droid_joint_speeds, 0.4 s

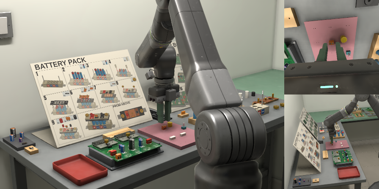R joints 35 53 69 0 58 -24, 508 -396 41, 0 0 -100, -20 -98 0, 22. Torso joints 434. Base. Camera -312 769 529, 60 -76 -27, -79 -62 -1

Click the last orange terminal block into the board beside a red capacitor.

[0.00, 0.04, 0.00, 0.00, -0.03, 0.00, 0.80, 0.000, 0.000, 0.000, 0.000]
